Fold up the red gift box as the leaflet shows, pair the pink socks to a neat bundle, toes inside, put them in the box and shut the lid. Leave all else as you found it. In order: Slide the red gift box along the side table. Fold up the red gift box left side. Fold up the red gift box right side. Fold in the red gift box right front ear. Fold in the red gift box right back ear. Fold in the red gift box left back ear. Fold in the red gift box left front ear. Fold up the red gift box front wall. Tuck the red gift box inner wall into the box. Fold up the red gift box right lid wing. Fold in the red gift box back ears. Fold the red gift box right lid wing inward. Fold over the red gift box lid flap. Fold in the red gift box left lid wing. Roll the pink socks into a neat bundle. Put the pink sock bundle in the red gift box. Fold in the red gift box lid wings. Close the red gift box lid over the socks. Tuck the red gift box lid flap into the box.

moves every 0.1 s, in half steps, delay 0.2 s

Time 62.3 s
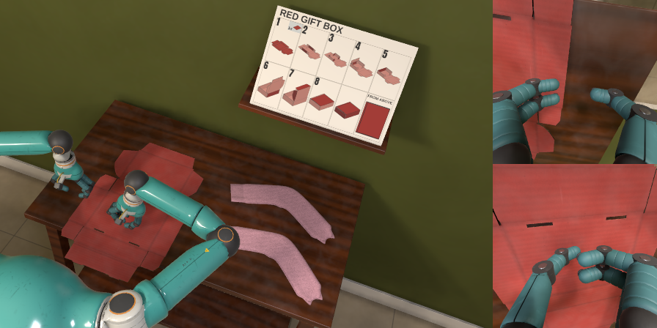C548 R453854492483598506407483533000t500500645i512511608m488512608e525806449 L407853513511599496404512524040t500529629i512472631m488472631e326803505

R514502536e494496505 L464508418486488477500
R513504533e494498505 L469510422488488478500
R510508528 L477510437489490482500
R508504521 L486506456491494487500
L494504477
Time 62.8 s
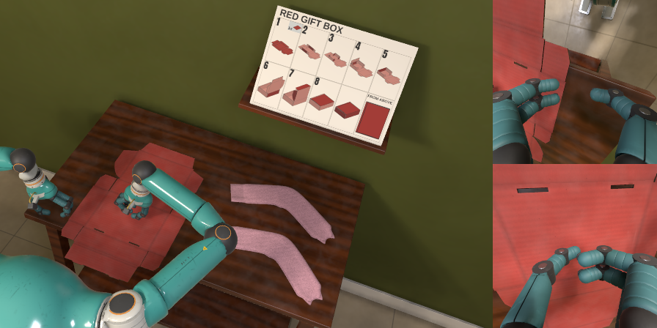C548 R457854501483598506407483533000t500500645i512511608m488512608e523806451 L398854492534593488407535509041t500529629i512472631m488472631e303798489

hold
hold
R499500502
R499502502
R500504500
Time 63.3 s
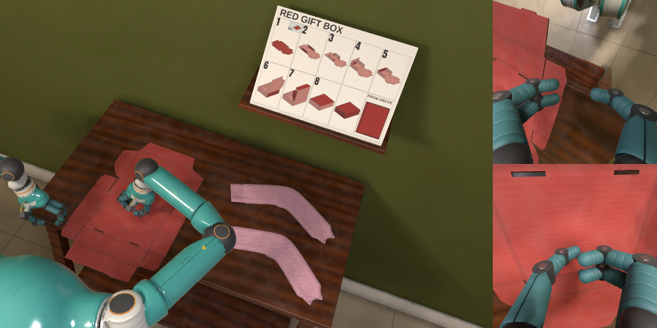C548 R458855504484598506407483533000t500500645i512511608m488512608e522807451 L396855486540591486409541505041t500529629i512472631m488472631e298796484

R500506500
R500506500
R500506500
R500506500
R500506500
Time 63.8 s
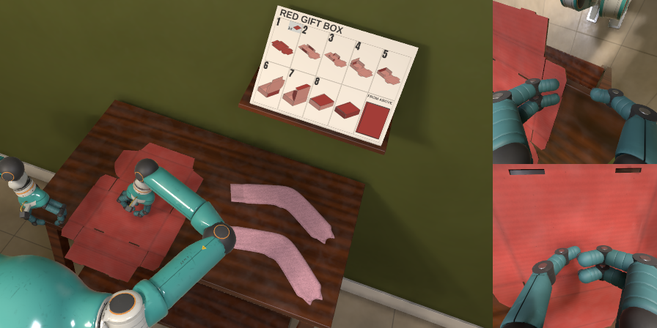C548 R458856504484598506407483533000t500500645i512511608m488512608e522807451 L396855486539591486409541505041t500529629i512472631m488472631e298796484

R498506499
R498506499
R500506500
R500508500t500500501
R500510500
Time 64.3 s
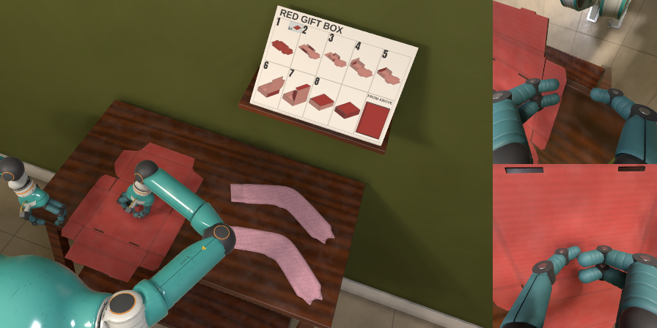C548 R457857504484598506407483533000t500500645i512511608m488512608e522808451 L396855486540591486409541505041t500529629i512472631m488472631e298796484

R500500500
Rt500497502
Rt500497502
hold
Rt500497502
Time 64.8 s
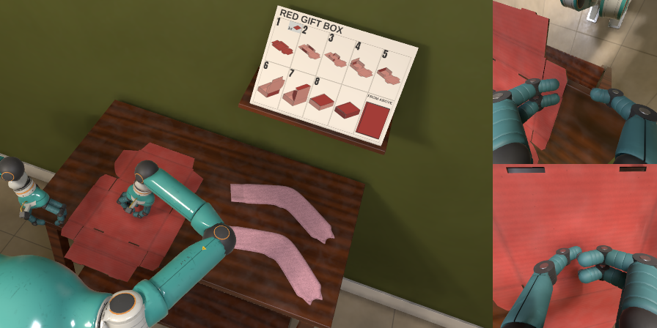C548 R457857504484598506407483533000t500501645i512511608m488512608e522808451 L396855486540591486409541505041t500529629i512472631m488472631e298796484

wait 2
R500504500t500496502
R499506498
R497508495
R496508493
R495508490t500495502
R493508488
R492506485
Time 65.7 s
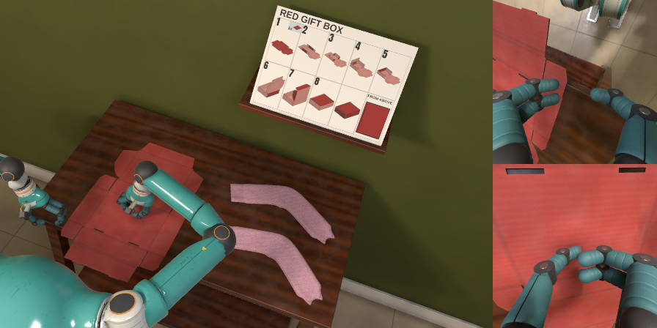C548 R457857504484598506407482533000t500501645i512511608m488512608e523808451 L396855486539591486409541505041t500529629i512472631m488472631e298796484

R493506483
R493506483t500495503
R491506483t500494503
R491506483
R491508483
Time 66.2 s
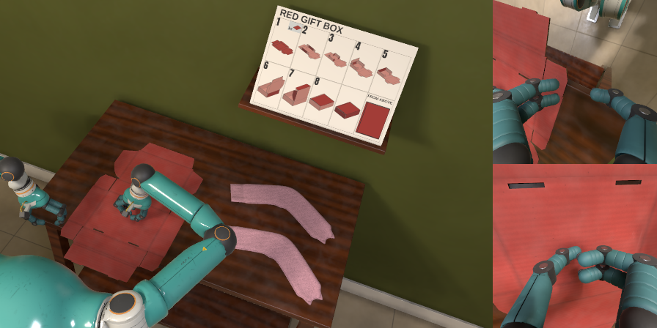C548 R455857500484598507407482533000t500501645i512511608m488512608e523808451 L396855486540591486409541505041t500529629i512472631m488472631e298796484

R491508483
R491508483
R491508483
R493508483
R493508481
